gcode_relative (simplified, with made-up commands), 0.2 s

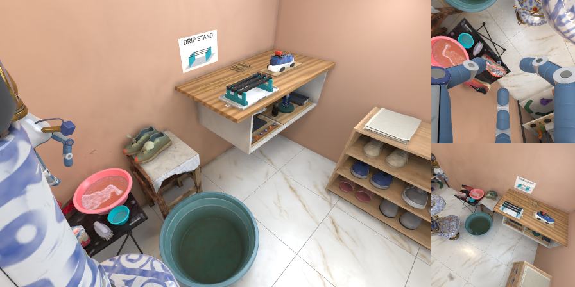R 307 214 1068, 0 0 -100, -94 35 0, 49, tips 0 -33 146, 28 16 146, -28 16 147. Base. Camera 25 -210 1409, 76 11 -64, 11 -99 -5

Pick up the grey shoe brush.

G91 G1 X0.0 Y0.0 Z0.0 A0.0 B0.0 C0.0 S49.3
M100 (base) 4.1 33.1 -1.5
